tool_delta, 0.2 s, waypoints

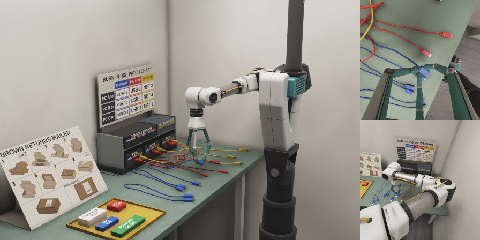R 78 693 1984, 3 100 -6, 72 -6 -69, 13, tips 0 -9 199, 17 9 202, -10 4 202. Base. Camera 781, 0 25 97, 100 0 0

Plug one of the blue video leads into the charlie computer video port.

R525467479499497545487t500508497i475490491m526494490 B500500500
